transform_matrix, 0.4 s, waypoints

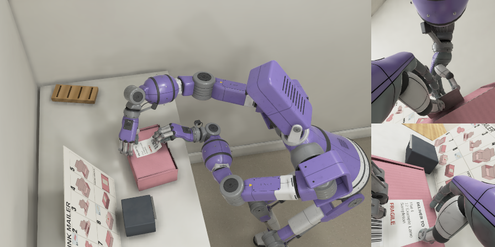R 686 -220 90, 1 2 -100, 50 86 2, 46, tips 19 15 125, 21 77 125, 4 76 125, -12 77 122. L 581 -221 111, 91 0 -41, -41 0 -91, 23, tips 17 -25 125, 21 -63 125, 4 -63 125, -13 -64 121. Base. Camera 783 913 1559, -17 -62 -76, -97 26 1
right matrix: -0.864 0.504 0.012 0.686 0.504 0.864 0.020 -0.220 -0.001 0.023 -1.000 0.090; gripper: 0.046; thumb: 0.019 0.015 0.125; index: 0.021 0.077 0.125; middle: 0.004 0.076 0.125; ring: -0.012 0.077 0.122
left matrix: 0.002 -0.408 0.913 0.581 -1.000 -0.001 0.002 -0.221 0.001 -0.913 -0.408 0.111; gripper: 0.023; thumb: 0.017 -0.025 0.125; index: 0.021 -0.063 0.125; middle: 0.004 -0.063 0.125; ring: -0.013 -0.064 0.121
base: 0.000 0.000 0.000

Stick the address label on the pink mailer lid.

right matrix: -0.866 0.500 0.018 0.687 0.500 0.865 0.031 -0.222 0.000 0.036 -0.999 0.077; gripper: 0.043; thumb: 0.009 0.019 0.124; ring: -0.013 0.077 0.122
left matrix: 0.000 -0.410 0.912 0.576 -1.000 -0.001 0.000 -0.222 0.001 -0.912 -0.410 0.114; gripper: 0.005; thumb: 0.013 -0.037 0.122
